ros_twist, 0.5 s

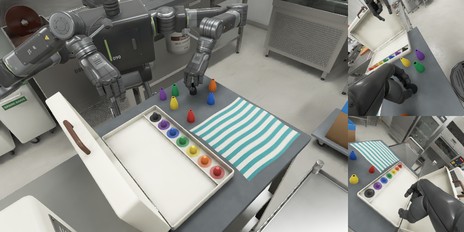R 470 -96 1080, 0 0 -100, 90 43 0, 21, tips 15 22 124, 15 72 125, 6 43 74, -10 40 66, -21 39 59. L 373 205 942, 0 0 -100, -54 84 0, 14, tips 16 -31 124, 24 -60 125, 7 -61 126, -10 -40 64, -21 -39 58. Base. Camera 1027 -93 1508, -67 21 -72, 37 92 -8

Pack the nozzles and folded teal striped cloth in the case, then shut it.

right_twist: {linear: {x: 0.000, y: 0.000, z: 0.000}, angular: {x: 0.00, y: 0.00, z: 0.00}}
right_gripper: {position: 0.021}
right_thumb: {thumb_x: 0.000, thumb_y: 0.000, thumb_z: 0.000}
right_index: {index_x: 0.000, index_y: 0.000, index_z: 0.000}
right_middle: {middle_x: 0.000, middle_y: 0.000, middle_z: 0.000}
right_ring: {ring_x: 0.000, ring_y: 0.000, ring_z: 0.000}
right_little: {little_x: 0.000, little_y: 0.000, little_z: 0.000}
left_twist: {linear: {x: 0.001, y: 0.000, z: 0.043}, angular: {x: 0.00, y: 0.00, z: 0.00}}
left_gripper: {position: 0.000}
left_thumb: {thumb_x: 0.000, thumb_y: 0.006, thumb_z: 0.001}
left_index: {index_x: 0.000, index_y: 0.000, index_z: 0.000}
left_middle: {middle_x: -0.002, middle_y: 0.002, middle_z: -0.001}
left_ring: {ring_x: 0.000, ring_y: 0.000, ring_z: -0.008}
left_little: {little_x: -0.001, little_y: -0.002, little_z: -0.006}
cmd_vel: {linear: {x: 0.000, y: 0.000}, angular: {z: 0.000}}
